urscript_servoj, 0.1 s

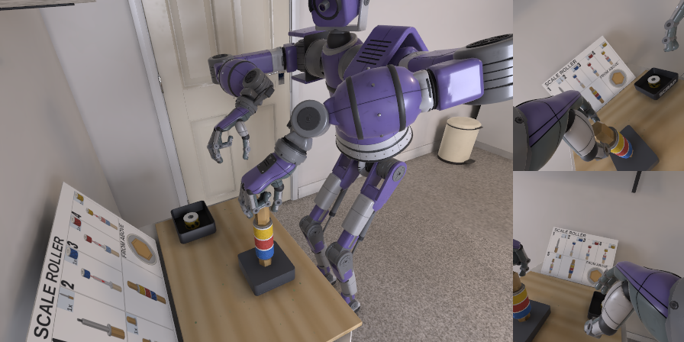R joints 110 25 -90 121 -142 80 -67, 483 72 236, 14 40 -90, 99 -11 11, 58, tips 15 10 124, 24 83 125, 6 83 125, -10 40 66. L joints -25 111 39 115 73 -43 42, 506 294 211, -1 0 -100, -99 17 1, 25, tips 15 -19 124, 15 -75 125, 6 -44 72, -10 -41 64. Torso joints 449. Base. Camera 712 745 607, -35 -78 -51, -90 44 -7
servoj([1.9167, 0.4354, -1.5646, 2.1137, -2.4753, 1.3985, -1.1625]) # right
rq_move(101) # right
set_thumb([0.015, 0.010, 0.124]) # right
set_index([0.024, 0.083, 0.125]) # right
set_middle([0.006, 0.083, 0.125]) # right
set_ring([-0.010, 0.040, 0.066]) # right
servoj([-0.4282, 1.9411, 0.6755, 2.0066, 1.2798, -0.7558, 0.7409]) # left
rq_move(188) # left
set_thumb([0.015, -0.019, 0.124]) # left
set_index([0.015, -0.075, 0.125]) # left
set_middle([0.006, -0.044, 0.072]) # left
set_ring([-0.010, -0.041, 0.064]) # left
set_torso([0.449])
set_base([0.000, 0.000, 0.0000])

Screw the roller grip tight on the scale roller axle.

servoj([1.9192, 0.4369, -1.5626, 2.1155, -2.4732, 1.3994, -1.1636]) # right
rq_move(100) # right
set_thumb([0.015, 0.009, 0.124]) # right
set_middle([0.006, 0.084, 0.125]) # right
servoj([-0.5280, 2.0002, 0.7993, 2.0816, 1.0493, -1.0427, 1.3322]) # left
rq_move(187) # left
set_thumb([0.016, -0.020, 0.124]) # left
set_middle([0.006, -0.044, 0.074]) # left
set_ring([-0.010, -0.041, 0.065]) # left
set_base([0.000, 0.000, -0.0004])
